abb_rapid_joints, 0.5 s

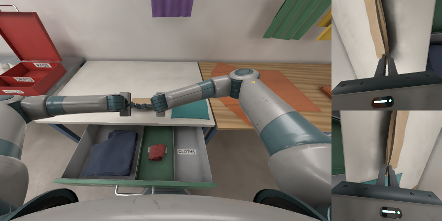R joints 80 12 -105 110 37 -87 16, 624 28 222, 62 0 -78, 78 0 62, 8. L joints 72 48 -96 124 29 -76 -3, 626 220 222, 63 0 -78, -78 0 -63, 8. Torso joints 694. Base. Head 0 51. Camera 132 2 793, 62 0 -78, 0 -100 0
T_ROB_R: MoveAbsJ [80.2,12.4,-105.2,109.9,36.6,-86.5,16.2], vmax, fine, tool0;
T_ROB_R: g_MoveTo 8.3;
T_ROB_L: MoveAbsJ [71.6,48.1,-95.6,124.2,29.2,-76.1,-3.5], vmax, fine, tool0;
T_ROB_L: g_MoveTo 8.0;
Set_torso [693.6];
Set_base [0.0,0.0,0.0];
Set_head [0.1,51.5];

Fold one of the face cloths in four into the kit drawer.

T_ROB_R: MoveAbsJ [77.5,11.0,-109.1,115.2,27.4,-92.9,22.9], vmax, fine, tool0;
T_ROB_R: g_MoveTo 7.1;
T_ROB_L: MoveAbsJ [66.2,49.6,-97.5,129.9,16.0,-79.2,2.0], vmax, fine, tool0;
T_ROB_L: g_MoveTo 6.8;
Set_base [-0.1,0.0,0.0];
